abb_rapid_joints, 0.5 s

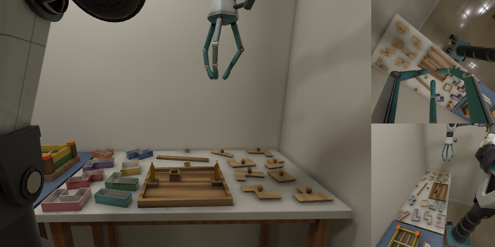R joints 41 126 -39 120 -60 83 96, 254 -445 392, 0 6 -100, 2 100 6, 30, tips 0 -21 199, 19 10 200, -19 10 200. Torso joints 503. Base. Camera -281 -266 382, 96 -15 -24, -16 -99 -1
MoveAbsJ [41.2,125.7,-39.0,120.1,-60.1,83.1,95.8], vmax, fine, tool0;
g_MoveTo 30.1;
Set_thumb [0.0,-21.3,199.4];
Set_index [18.8,10.4,199.8];
Set_middle [-18.8,10.4,199.8];
Set_torso [503.2];
Set_base [0.0,0.0,0.0];

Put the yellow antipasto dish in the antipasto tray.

MoveAbsJ [48.4,108.7,-46.7,118.3,-68.9,84.7,104.1], vmax, fine, tool0;
Set_thumb [0.0,-21.7,199.8];
Set_index [18.8,10.2,199.8];
Set_middle [-18.8,10.3,199.8];
Set_base [0.0,0.1,0.0];
